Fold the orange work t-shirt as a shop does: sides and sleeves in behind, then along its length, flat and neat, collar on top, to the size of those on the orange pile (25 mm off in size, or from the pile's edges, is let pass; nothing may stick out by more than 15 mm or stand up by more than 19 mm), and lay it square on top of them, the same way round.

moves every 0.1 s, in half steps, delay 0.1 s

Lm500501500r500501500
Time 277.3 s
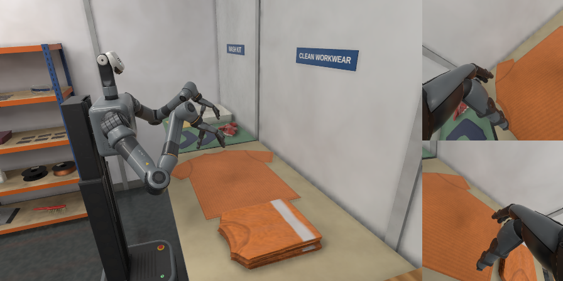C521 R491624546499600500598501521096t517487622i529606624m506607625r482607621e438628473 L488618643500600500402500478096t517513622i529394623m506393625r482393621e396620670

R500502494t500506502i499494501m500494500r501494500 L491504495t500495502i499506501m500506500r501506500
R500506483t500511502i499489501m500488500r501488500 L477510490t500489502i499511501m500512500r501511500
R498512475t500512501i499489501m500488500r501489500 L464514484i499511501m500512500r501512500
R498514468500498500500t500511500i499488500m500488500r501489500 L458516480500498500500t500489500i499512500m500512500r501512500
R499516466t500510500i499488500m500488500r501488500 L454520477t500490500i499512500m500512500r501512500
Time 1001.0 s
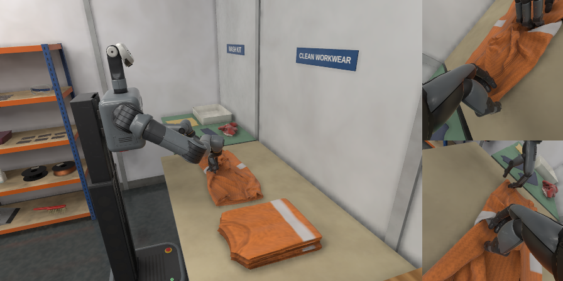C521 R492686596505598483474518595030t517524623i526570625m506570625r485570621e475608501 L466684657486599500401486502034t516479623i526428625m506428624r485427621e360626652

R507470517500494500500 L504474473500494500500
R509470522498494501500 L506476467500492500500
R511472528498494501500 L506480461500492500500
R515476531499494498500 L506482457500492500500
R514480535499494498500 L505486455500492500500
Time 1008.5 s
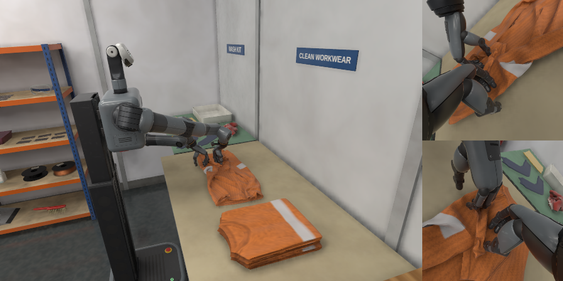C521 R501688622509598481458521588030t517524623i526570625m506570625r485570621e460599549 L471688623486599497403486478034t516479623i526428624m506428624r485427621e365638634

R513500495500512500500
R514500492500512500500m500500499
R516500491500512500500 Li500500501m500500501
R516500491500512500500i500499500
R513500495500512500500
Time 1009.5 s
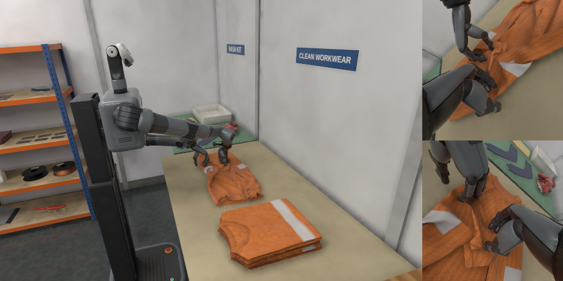C521 R508688619504598480478521595030t517524623i526570625m506571625r485570621e465600542 L471688623487599497403486478034t516479623i526428625m506428625r485427621e365638634

R507502497499506498500 L500502500
hold
Li500501500
hold
Ri500501500 L500500500
R500500500t500499500i500502500m500501500r500501500
R502486495t500497500i500504500m500503500r500503500
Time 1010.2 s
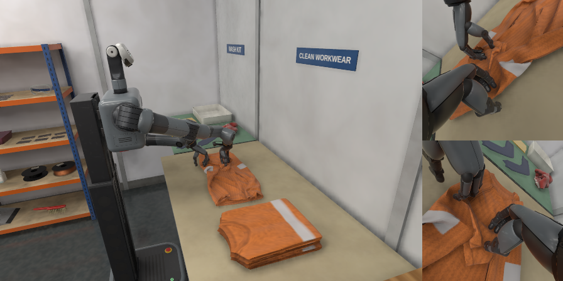C521 R510688618504598479482521596030t517524623i526570625m506570625r485570621e466600541 L470688623486599497403486478034t516479623i526428624m506428624r485427621e365638634

R504466490503502501500i500504500r500504500
R509452479504504500500i500502500m500503500
R511448468504506500500m500501500r500501500 Li500500501m500500501
R514448454504506500500i500499500
R516450444504506500500m500499500r500499500e537472416
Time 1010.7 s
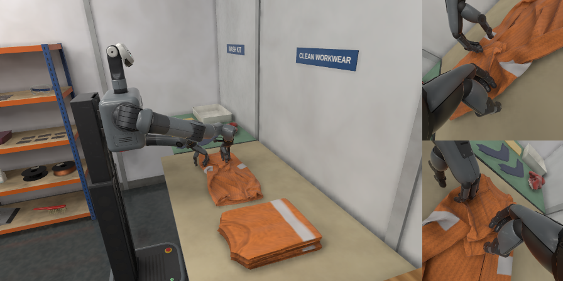C521 R512678613504598482485518597036t517521623i526574625m506574625r485574621e478596522 L471688623486599497403486478034t516479623i526428625m506428625r485427621e365638634

R523456435505508502500e531470416 L500502500
R527462427505508502500e522476416
R528466420505508502500e512484413
R530470415505508502500
R531476410505508502500 Li500499499
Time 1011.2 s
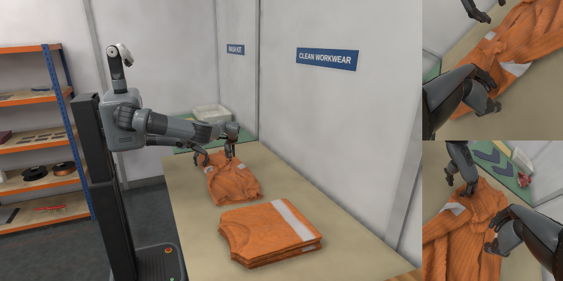C521 R518666593502599487493513599036t517521623i526573625m506573625r485573621e483589498 L471688623486599497403486478034t516479623i526429625m506428625r485427621e365638634

R532480407505508502500
R534482407504508500500
R531486406504508500500e485484426 Li500499500m500499499
R531488406505508502500e484482433
R530490408505508502500e479488437
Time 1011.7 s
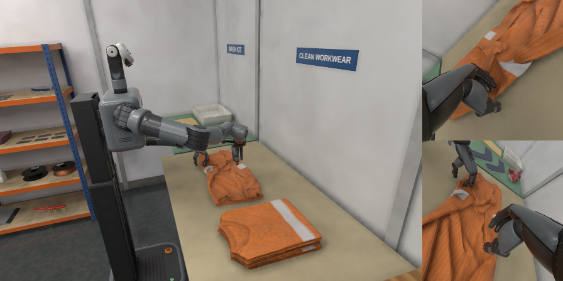C521 R526662570502600492500508600036t517521623i526573625m506573625r485573621e480587480 L471688623486599497403486478034t516479623i526428624m506428624r485427621e365638634

R529494411505508502500e478490444
R530496413504508500500 L500500500m500500501
R529496417504508500500 Li500499501
R524500421503506501500
R522500426503506501500
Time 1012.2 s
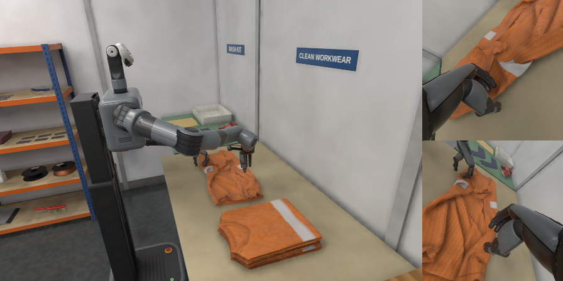C521 R533660546500600497507503600035t517521623i526573625m506573625r485573621e474584465 L471688623486599497403486478035t516479623i526428624m506428624r485427621e365638634

R521500433504506500500
R519500441503504501500
R516502448503504501500
R511502468e494494490
R504500488
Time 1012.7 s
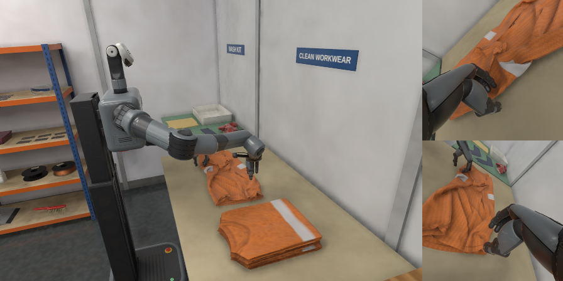C521 R539660528500600500512500599035t517521623i526573625m506573625r485573621e469584458 L470688623486599497403486478034t516479623i526428625m506428625r485427621e365638634

hold
hold
L501488504i500500499
L506474509501500502500
L512468513499502503500
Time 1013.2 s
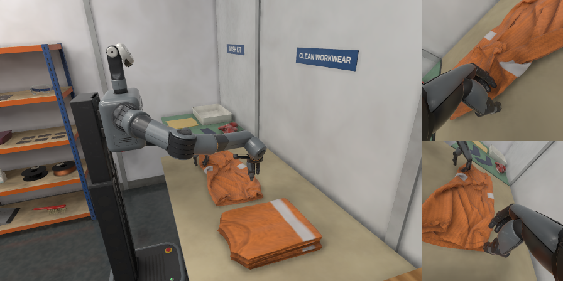C521 R539660527500600500512500599035t517521623i526573625m506573625r485573621e469583457 L471687623486599497403486478035t516479623i526428625m506428625r485427621e365638635

R500500500 L517466517499502503500
L523466525i500500501
L527468530501502502500
L533472534500504504500
L537476539
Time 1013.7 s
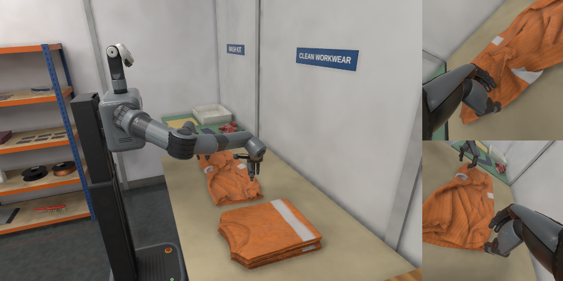C521 R539660527500600500512500599035t517521623i526573625m506573625r485573621e469583457 L476678629484599497403484480035t516479623i526428625m506428625r485427621e371638639

L541480544499502503500
L543484543499502503500
L544490545501502502500
L544496545501502502500
L546500544499504503500
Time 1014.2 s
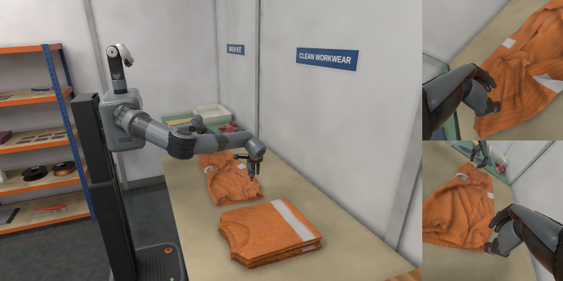C521 R539660527500600500512500599035t517521623i526573625m506573625r485573621e469583457 L487673640481598497403481482034t516479623i526428625m506428625r485427621e384635644

L546504544
L543510543501502502500
L540514540501502502500
L536520537501502502500
L533524534501502502500
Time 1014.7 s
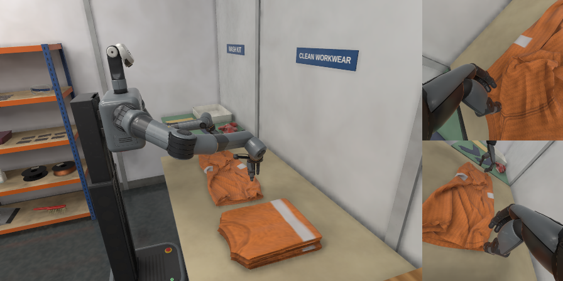C521 R539660527500600500512500599035t517521623i526573625m506573625r485573621e469583457 L499675652478598496404478485034t516479623i526428625m506428625r485427621e397632648

L528528527501502502500
L523530521
L517530515500502500500
L513526510
L506516504500500500500
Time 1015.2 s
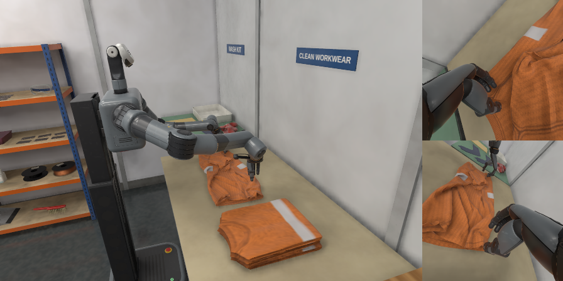C521 R539660527500600500512500599035t517521623i526573625m506573625r485573621e469583457 L506683659476597497404476487034t516479623i526428625m506428625r485427621e405629648

hold
L500500500
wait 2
L500502500
L500504500
L500504500
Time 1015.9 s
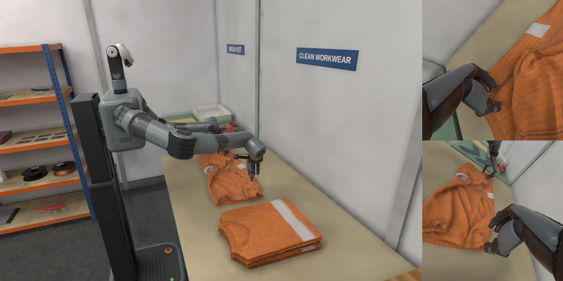C521 R539660527500600500512500599035t517521623i526573625m506573625r485573621e469583457 L507685660476597497404476487034t516479623i526428625m506428625r485427621e407629647

L500504500
L500504500
L500504500
L500504500
L499504498
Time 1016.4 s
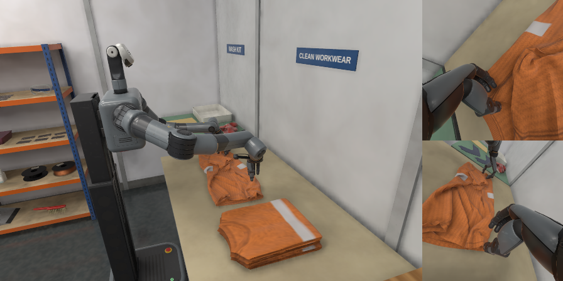C521 R539660527500600500512500599035t517521623i526573625m506573625r485573621e469583457 L507687660476597497404476487034t516479623i526428625m506428625r485427621e407629647

L497504499
L498504501
L501504502
L500500500i500500499
hold
hold
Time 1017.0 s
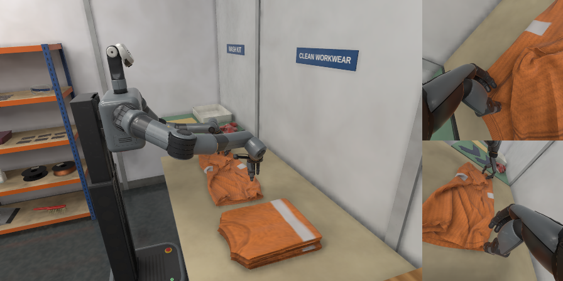C521 R539660527500600500512500599035t517521623i526573625m506573625r485573621e469583457 L507687659476597497404476487034t516479623i526428625m506428625r485427621e407629647

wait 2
Li500500501
hold
L503500501
L506500504
L509502505
L509502505i500499500
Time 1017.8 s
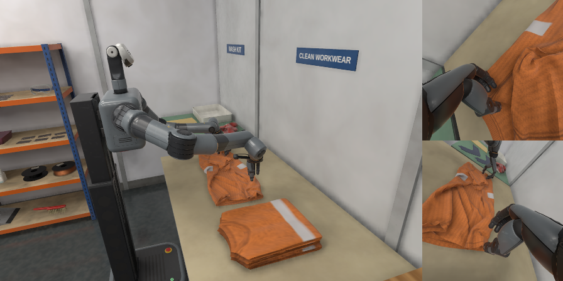C521 R539660527500600500512500599035t517521623i526573625m506573625r485573621e469583457 L508687660476597497404476487034t516479623i526429625m506428625r485427621e408629647

L510502504
L511502506
L511502506i500498500
L512502508
L514502507
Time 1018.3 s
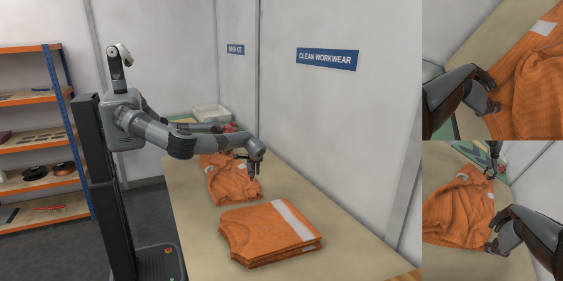C521 R539660527500600500512500599035t517521623i526573625m506573625r485573621e469583457 L510687661476597497404476487034t516479623i526429625m506428625r485427621e411628646

L513502506i500497500
L513502506
L511502506m500499500
L511502506
L510504504
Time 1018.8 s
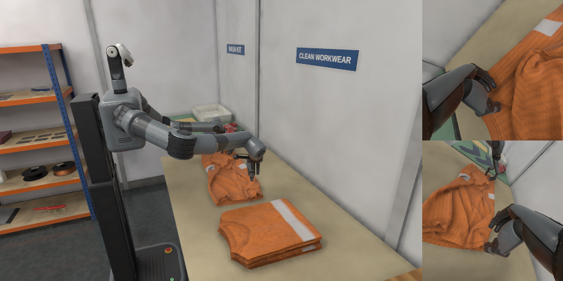C521 R539660527500600500512500599035t517521623i526573625m506573625r485573621e469583457 L514687663476597497404476487034t516479623i526428624m506428624r485427621e415626646

L510502504
L508502503i500497501
L503502503
L501502502
Lm500498501
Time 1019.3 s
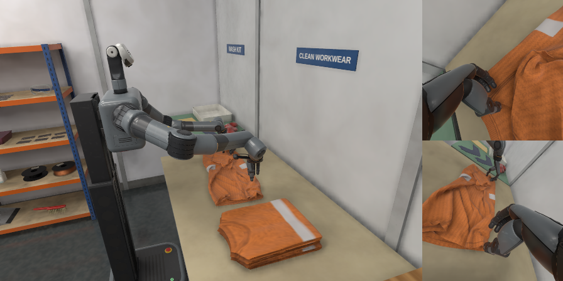C521 R539660527500600500512500599035t517521623i526573625m506573625r485573621e469583457 L516687664476597496404476487034t516479623i526428625m506428624r485427621e417625646

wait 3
Lm500499500
R497500508r500497500
R487500522500502500500t500505500i500498500m500499500
R479500534t500501500m500498500r500498500
R475498540500502500500t500502500m500499500
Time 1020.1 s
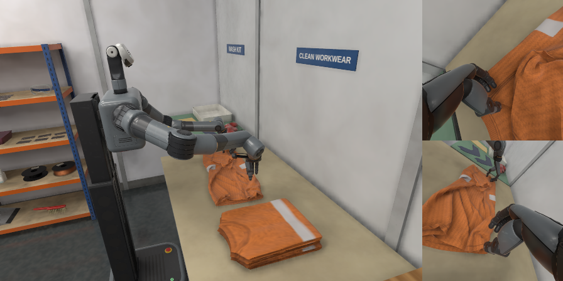C521 R537660530500600500513500599033t517523623i526572625m506572625r485571621e469583457 L516687664476597497404476487034t516479623i526428625m506428624r485427621e417625646

R473500545498504501500t500505499i500497499m500498499
R473500550t500501500i500499500m500499500
R470500553500504500500t500504499i500498500m500499500
R467502557t500498501i500501501e508494510
R466502559500504500500
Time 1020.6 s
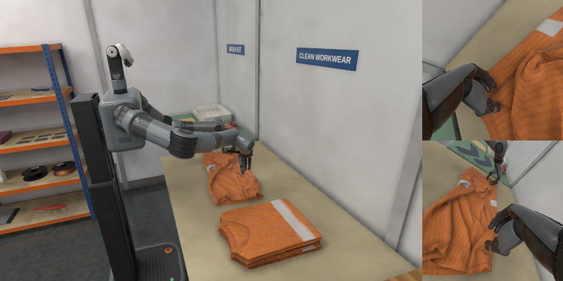C521 R528660545500600499516501599027t517526623i526569625m506570624r485570621e471582459 L516687664476597497404476487034t516479623i526428625m506428624r485427621e417625646

R464502562500504500500
R462502567500504500500t500499500
R463504569497504499500
R462504571497504499500 Lm500500501
R460504572500506500500
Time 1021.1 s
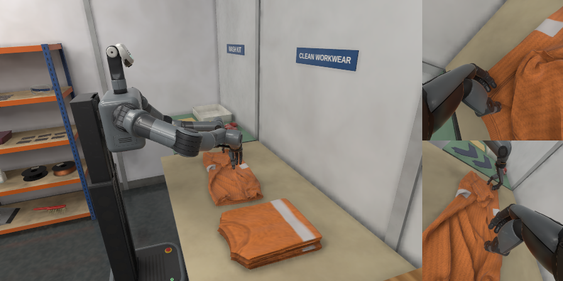C521 R519660561499600498520502598030t517524624i526570625m506570624r485570621e474584464 L516687664476597497404476487034t516479623i526428625m506428624r485427621e417625646

R459506575
R461508574500504500500 Lm500499500
R462508576500506500500
R462510578500506500500
R461512580499504498500
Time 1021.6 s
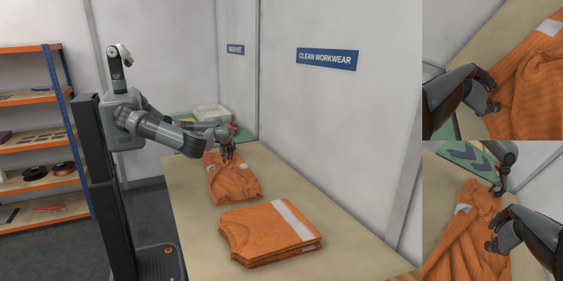C521 R508662582499600498524502597030t517524624i526570625m506570624r485570621e477591475 L516687664476597497404476487034t516479623i526428625m506428625r485427621e417625646

R460512578499504498500e508526562
R462514578500506500500
R465516579500506500500
R467518578500504500500
R468518575500504500500
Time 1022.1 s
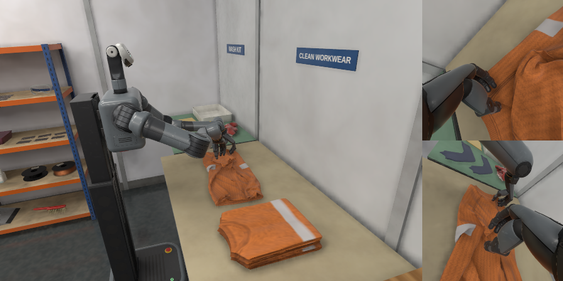C521 R498666603499600497529504596030t517524624i526570625m506570624r485570621e479600493 L516687664476597497404476487034t516479623i526428625m506428625r485427621e417625646

R470520575500504500500 Lm500499500
R471522572500504500500
R473524571499504498500
R476526570499504498500
R479526567500504500500e476510570
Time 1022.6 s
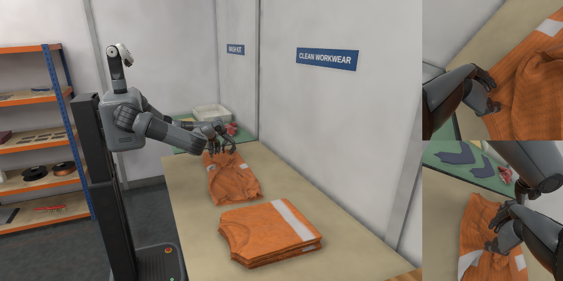C521 R490673625498600495533505594030t517524624i526570625m506570624r485570621e474607517 L516687664476597497404476487034t516479623i526428625m506428625r485427621e417625646

R482528563502504499500e475506566
R485528558502504499500
R487528555500504500500
R490532549500504500500
R493532546e468492560
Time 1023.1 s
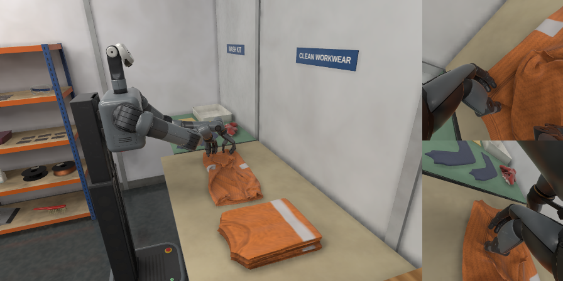C521 R485681641498600495536505593030t517524624i526570625m506570624r485570621e465608535 L516687664476597497404476487034t516479623i526428625m506428625r485427621e417625646

R497532540500502500500e470482559
R501528534500504500500e467482557
R502522525e468488543
R503510514
hold
